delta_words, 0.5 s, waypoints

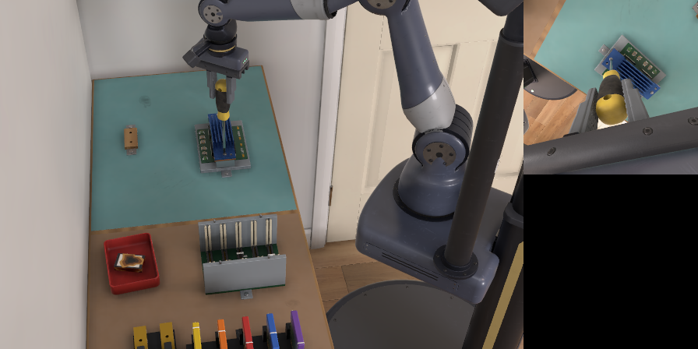R -85 1024 1330, -1 100 0, -90 -1 43, 31. Base. Camera 1245, 0 69 72, 100 0 0

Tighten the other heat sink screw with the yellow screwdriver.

R right 3 up 1 away 2 ccw 67 close 31
